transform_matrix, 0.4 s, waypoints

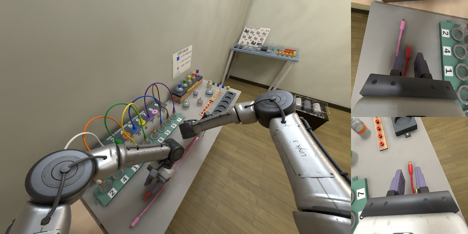R 559 -364 57, 27 -76 -58, -94 -34 0, 27. L 392 0 55, -35 73 -59, 90 43 0, 27. Base. Camera 232 -35 604, 62 -30 -73, -43 -90 0
right matrix: 0.200 -0.941 0.274 0.559 -0.549 -0.340 -0.764 -0.364 0.811 0.002 -0.585 0.057; gripper: 0.027
left matrix: -0.258 0.902 -0.346 0.392 0.531 0.432 0.729 0.000 0.807 0.004 -0.590 0.055; gripper: 0.027
base: 0.000 0.000 0.000

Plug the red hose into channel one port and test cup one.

right matrix: 0.201 -0.941 0.273 0.568 -0.550 -0.339 -0.763 -0.390 0.811 0.003 -0.585 0.020
left matrix: -0.248 0.906 -0.344 0.380 0.529 0.424 0.735 0.025 0.811 0.000 -0.584 0.021
